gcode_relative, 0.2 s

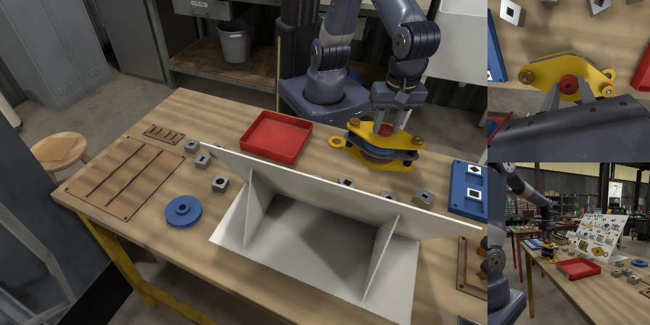R 470 -95 103, 1 0 -100, -46 -89 0, 36. Camera 916 -630 607, -67 22 -70, 36 93 -6

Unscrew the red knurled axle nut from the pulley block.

G91 G1 X0.3 Y0.1 Z-0.1 A0.0 B0.0 C-25.1 S51.2
